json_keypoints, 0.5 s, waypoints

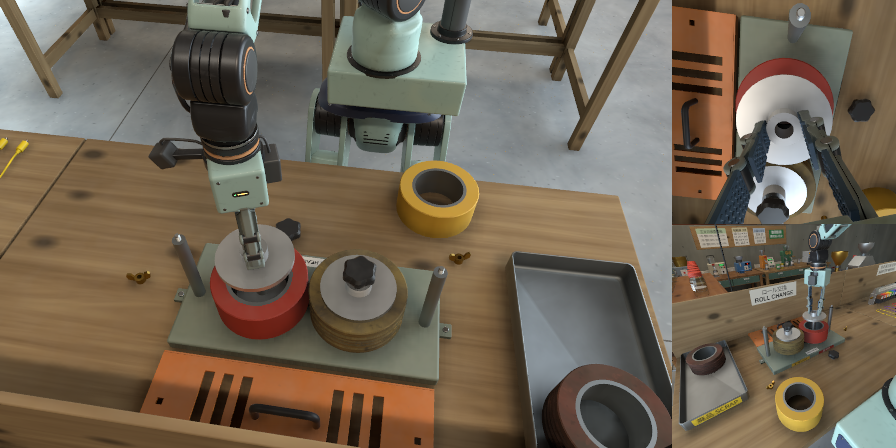R 524 -144 186, 1 0 -100, -92 -38 -1, 36. Base. Camera 909 30 729, -63 -9 -77, -15 99 1
{"arm": {"points": [523.0, -143.7, 305.9, 550.1, -133.4, 186.1, 498.1, -154.9, 185.7]}, "base": [0.0, 0.0, 0.000]}

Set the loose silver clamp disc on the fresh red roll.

{"arm": {"points": [521.7, -144.0, 285.5, 543.4, -135.9, 165.7, 502.2, -152.9, 165.4]}, "base": [0.0, 0.1, 0.000]}
